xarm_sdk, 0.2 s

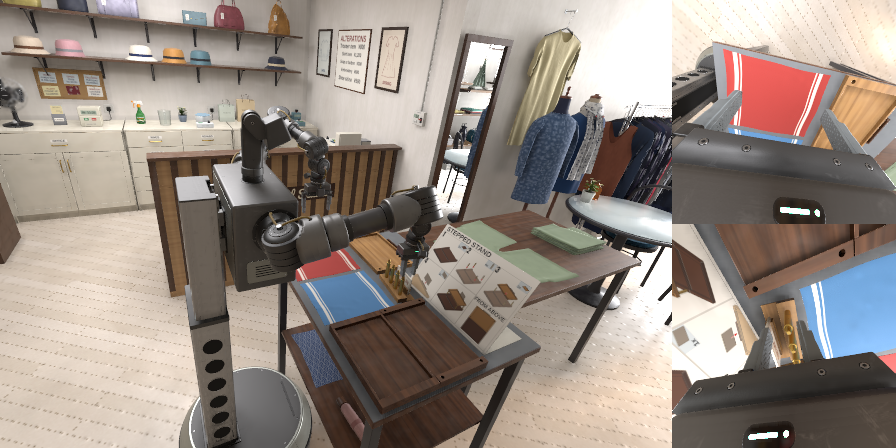R 593 -150 139, 0 0 -100, -99 11 0, 35. L 410 331 212, 0 0 -100, 100 0 0, 110. Base. Camera -165 -959 854, 42 79 -45, 90 -43 8
right.set_servo_cartesian([592.6, -149.7, 139.1, -180.0, -0.1, -96.4])
right.set_gripper_position(270)
left.set_servo_cartesian([409.9, 330.7, 211.7, 179.9, 0.3, 89.7])
left.set_gripper_position(850)
base.move(0.0, 0.0, 0.0)

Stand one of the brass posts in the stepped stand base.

right.set_servo_cartesian([590.3, -137.1, 141.9, -180.0, 0.1, -96.5])
left.set_servo_cartesian([409.9, 330.0, 211.9, 179.8, 0.2, 89.7])
